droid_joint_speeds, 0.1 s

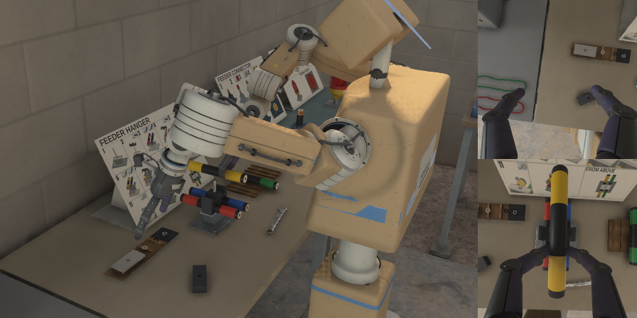R joints 109 -3 -111 97 -70 -6 -81, 431 -49 179, 38 0 -92, 0 -100 0, 20, tips 0 -18 145, 0 19 146. L joints 135 55 -129 128 -71 -1 -103, 389 366 245, 34 6 -94, 17 -99 0, 105, tips 0 61 146, 0 -60 147. Torso joints 589. Base. Camera -252 1210 894, 41 -81 -43, -88 -47 4

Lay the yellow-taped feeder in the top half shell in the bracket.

[-0.22, -0.18, -0.13, -0.26, 0.10, -0.12, -0.06, 0.95, 0.000, 0.000, 0.000, 0.000, 0.000, 0.000, -0.01, -0.02, 0.01, 0.00, 0.00, 0.00, 0.02, 0.17, 0.000, 0.000, 0.000, 0.000, 0.000, 0.000, 0.001, 0.000, 0.000, 0.00]
